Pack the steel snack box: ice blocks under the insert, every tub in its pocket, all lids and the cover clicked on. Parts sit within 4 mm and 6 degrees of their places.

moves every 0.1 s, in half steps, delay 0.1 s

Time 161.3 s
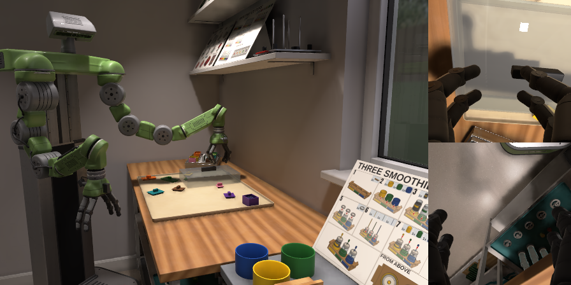C509 R398608518500600500546500589126t518426647i518574647m482574647r482426647e335568561 L504591672500600500407500462049t519533647i518468646m482468647r482532647e432554663

B552448499
B552448499
B552448499
B551449499
B549450499
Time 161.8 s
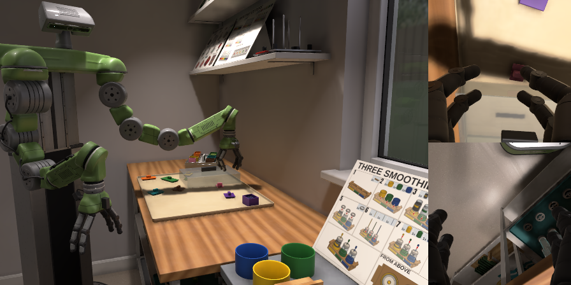C509 R409608480500600500546500589126t518426647i518574647m482574647r482426647e346568524 L516591634500600500407500463049t519533647i518468646m482468647r482532647e444554625

B547452499
B546454500
B543457500
B540460499
B536464499
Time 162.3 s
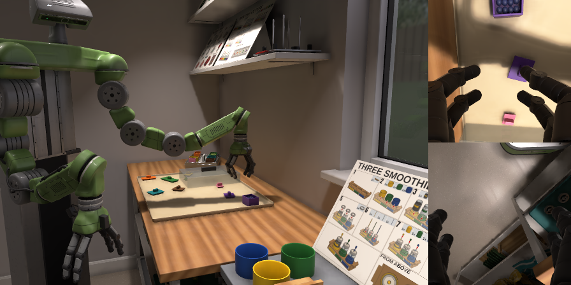C509 R419608446500600500546500589126t518426647i518574647m482574647r482426647e357568490 L527591600500600500407500463049t519533647i518468646m482468647r482532647e454554591

B532468500
B528471500
B524476499
B519481499
B515485500
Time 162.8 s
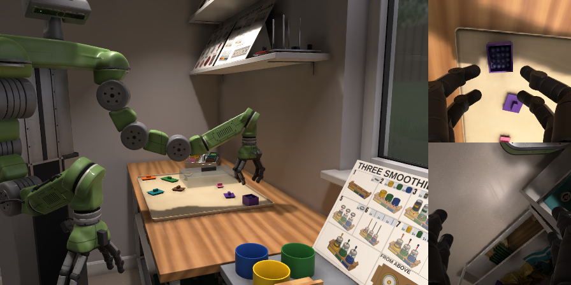C509 R426608425500600500546500589126t518426647i518574647m482574647r482426647e363568467 L533591578500600500407500463049t519533647i518468646m482468647r482532647e461554568

B510490500
B505495500
hold
hold
hold
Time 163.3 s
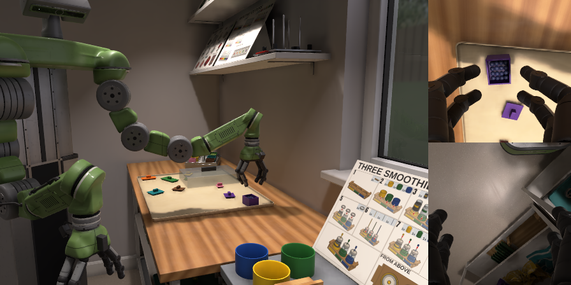C509 R427608420500600500546500589126t518426647i518574647m482574647r482426647e365568461 L535591574500600500407500463049t519533647i518468646m482468647r482532647e463554562

hold
hold
hold
hold
hold
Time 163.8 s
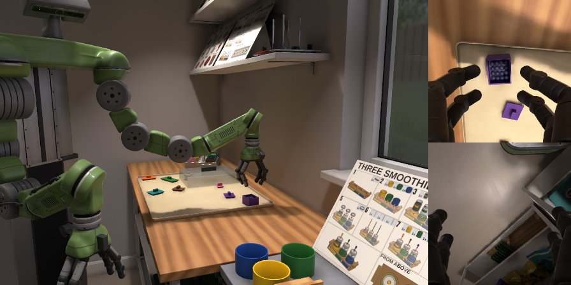C509 R427608421500600500546500589126t518426647i518574647m482574647r482426647e366568461 L535591574500600500407500463049t519533647i518468646m482468647r482532647e463554562

L495514506500494500500t500501500i500498500m500499500r500501500
L493534510500488500500t500502500i500497500m500497500r500503500e490518503
L492550509500488500500e486522501
Re502498499 L492558506500492500500r500502500e487530500
L495548504
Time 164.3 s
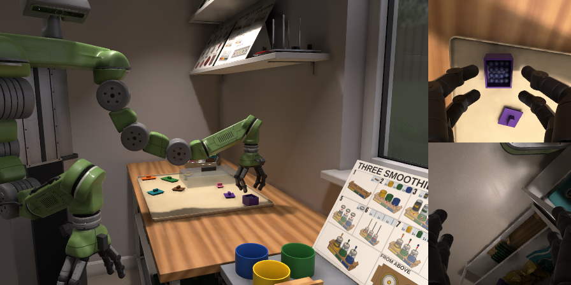C509 R427608421500600500546500589126t518426647i518574647m482574647r482426647e365568461 L534601576499600500410499456053t519535647i518465646m482465647r482535646e461558562

L498534501500498497500
L497520500
L496514498
L497506500500500500500
hold
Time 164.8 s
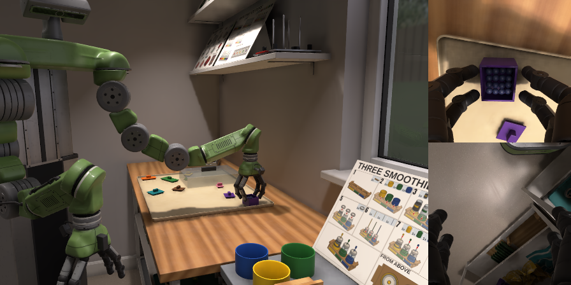C509 R427608421500600500546500589126t518426647i518574647m482574647r482426647e365568461 L534607576500600500411500455053t519535647i518465646m482465647r482535646e460562562

hold
hold
Lt500495500i500505500m500505500r500495500
hold
Lt500494500m500505500r500495500
Lt500495500i500505500m500505500r500495500
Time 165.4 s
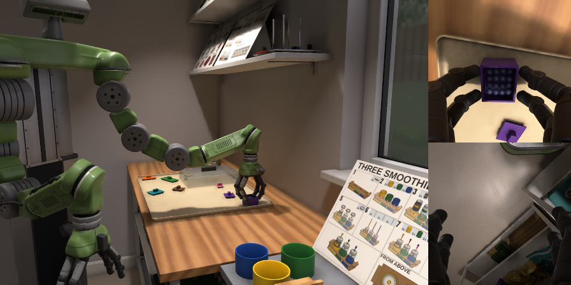C509 R427608421500600500546500589126t518426647i518574647m482574647r482426647e365568461 L534607576500600500411500455045t519530647i518469646m482469647r482531647e460562562

Lt500498500i500502500m500503500r500498500
Lt500494498i500509498m500509498r500492498
Lt500489497i500515496m500515496r500486496
Lt500488496i500517495m500517495r500483495
Lr500484496
L499496498i500516496
L497482500r500485496
L494460505500502500500
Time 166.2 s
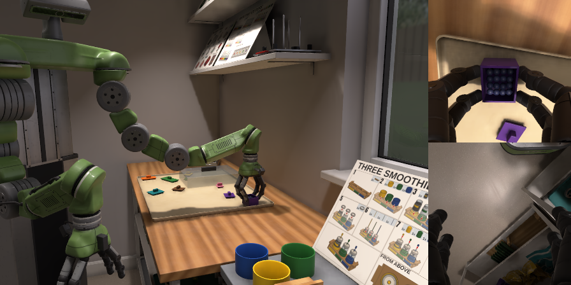C509 R427608421500600500546500589126t518426647i518574647m482574647r482426647e365568461 L534607576500600500411500455041t519528646i518471646m482471646r482528646e460562562

L487446525500506500500
L478442553500510500500
Re502502499 L469450577500514500500e490464533
L461466591500516503500
L459478595500518503500
